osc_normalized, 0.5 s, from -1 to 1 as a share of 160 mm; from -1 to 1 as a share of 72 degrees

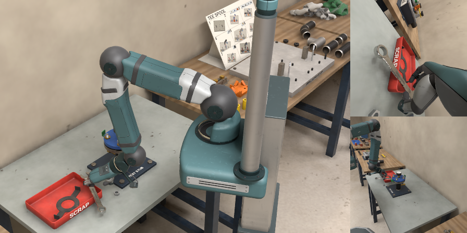R 492 -31 58, 28 -39 -88, 89 46 8, 17, tips 17 25 107, 17 69 107, 7 44 74. Base. Camera -112 1333 1333, 19 -81 -55, -97 -23 0

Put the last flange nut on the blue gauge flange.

[-0.276, -0.143, -0.168, 0.370, 0.078, -0.460, 0.64, 0.000, 0.000, 0.000, 0.000, 0.000, 0.000, 0.000, 0.000, 0.000, 0.000, 0.000, 0.000]
